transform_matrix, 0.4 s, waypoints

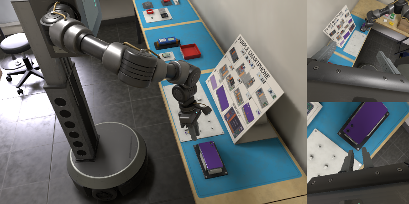R 557 -435 62, 20 -28 -94, -43 -89 18, 23. L 395 69 602, 38 -65 -66, -89 -46 -6, 110. Base. Camera 459 -1164 958, -6 72 -69, 100 1 -7
right matrix: 0.881 -0.429 0.198 0.557 -0.368 -0.886 -0.283 -0.435 0.297 0.176 -0.939 0.062; gripper: 0.023
left matrix: 0.262 -0.888 0.379 0.395 -0.611 -0.456 -0.647 0.069 0.747 -0.062 -0.662 0.602; gripper: 0.110
base: 0.000 0.000 0.000

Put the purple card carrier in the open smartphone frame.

right matrix: 0.997 -0.011 0.074 0.531 -0.004 -0.995 -0.102 -0.399 0.075 0.102 -0.992 0.057
left matrix: 0.261 -0.888 0.379 0.395 -0.611 -0.456 -0.647 0.069 0.747 -0.062 -0.661 0.602
